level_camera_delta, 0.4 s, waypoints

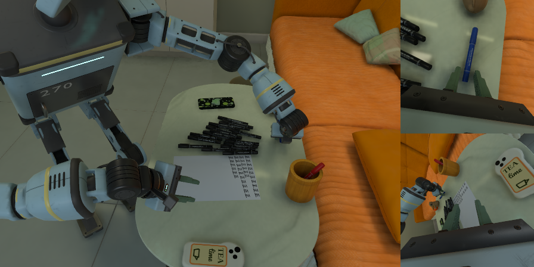R -25 616 489, 68 64 36, -25 67 -70, 36. L 325 784 890, 7 82 57, 99 0 -11, 31. Camera 802, 0 65 76, 100 0 0

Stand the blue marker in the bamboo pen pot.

R500500500500499500500 L500501501500500500469
